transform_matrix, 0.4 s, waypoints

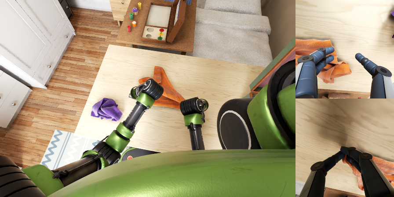R 291 -343 63, 19 -9 -98, -1 100 -9, 0, tips 0 -8 145, 12 -1 146, -12 5 147. L 427 -64 78, 16 -8 -98, 41 91 0, 50, tips 0 34 145, 12 -33 147, -12 -33 147. Base. Head -15 66. Camera 89 -17 850, 39 -10 -91, -26 -97 0
right matrix: -0.982 -0.009 0.190 0.291 -0.026 0.996 -0.088 -0.343 -0.189 -0.091 -0.978 0.063; gripper: 0.000; thumb: 0.000 -0.008 0.145; index: 0.012 -0.001 0.146; middle: -0.012 0.005 0.147
left matrix: -0.899 0.405 0.164 0.427 0.398 0.914 -0.077 -0.064 -0.182 -0.004 -0.983 0.078; gripper: 0.050; thumb: 0.000 0.034 0.145; index: 0.012 -0.033 0.147; middle: -0.012 -0.033 0.147
base: 0.000 0.000 0.000
head: -0.261 1.152

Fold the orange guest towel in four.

right matrix: -0.982 -0.007 0.187 0.291 -0.024 0.996 -0.088 -0.343 -0.186 -0.091 -0.978 0.063; thumb: 0.000 0.020 0.127; index: 0.012 -0.022 0.133; middle: -0.012 -0.019 0.134
left matrix: -0.897 0.412 0.159 0.427 0.405 0.911 -0.074 -0.064 -0.176 -0.002 -0.984 0.077
